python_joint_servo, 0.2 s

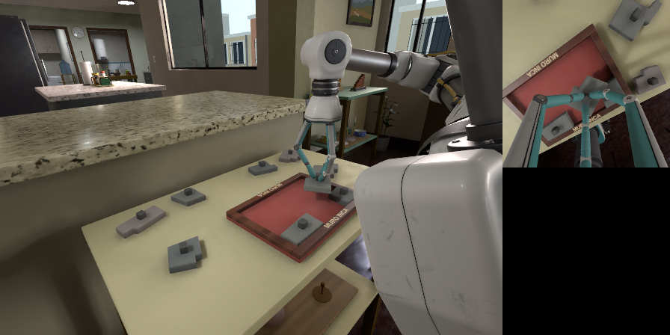R joints 133 62 -90 124 -72 100 29, 459 -204 824, 0 -1 -100, -82 -57 0, 14, tips 0 -11 197, 13 6 198, -13 6 198. Torso joints 94. Base. Camera 82 280 1104, 75 -53 -39, -59 -80 -4
arm.servo_j([2.326, 1.075, -1.565, 2.164, -1.259, 1.748, 0.510])
arm.gripper.move(0.014)
arm.move_thumb(0.000, -0.011, 0.197)
arm.move_index(0.013, 0.006, 0.198)
arm.move_middle(-0.013, 0.006, 0.198)
torso.move(0.094)
base.move(0.000, 0.000, 0.000)

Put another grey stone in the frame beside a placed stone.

arm.servo_j([2.346, 0.834, -1.588, 2.158, -1.216, 1.652, 0.997])
arm.gripper.move(0.000)
arm.move_thumb(0.000, -0.005, 0.195)
arm.move_index(-0.001, 0.001, 0.193)
arm.move_middle(0.001, 0.001, 0.193)
